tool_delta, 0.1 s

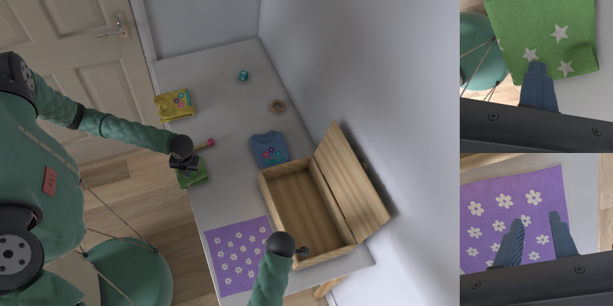R 145 1295 322, 0 100 0, 29 0 -96, 31. L -178 1328 689, 0 100 0, 99 0 -16, 0. Base. Camera 2155, -1 86 51, 100 1 0

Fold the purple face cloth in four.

R501503505 L481512487500500509501 B500500500
